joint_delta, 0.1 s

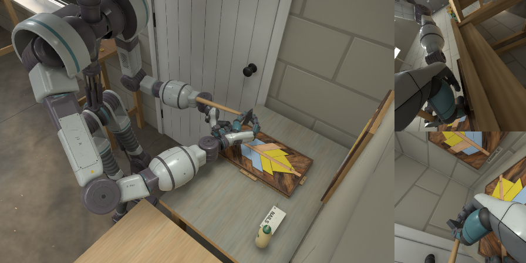R joints 50 30 -72 98 132 2 15, 619 193 1014, -12 99 5, 98 13 -16, 15, tips 32 40 153, 32 76 154, 10 76 153. L joints -6 12 2 112 99 -37 -163, 579 169 904, 100 -6 -8, 4 98 -18, 7, tips 27 -39 133, 26 -77 135, 9 -54 92. Torso joints 557. Base. Camera 787 -750 1897, -27 63 -73, 90 43 3

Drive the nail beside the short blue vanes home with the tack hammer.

R502501496500503502502485t503534486i499484494m498484492 L476497511518512494489501t499501500i500500500m500500500 B500500500
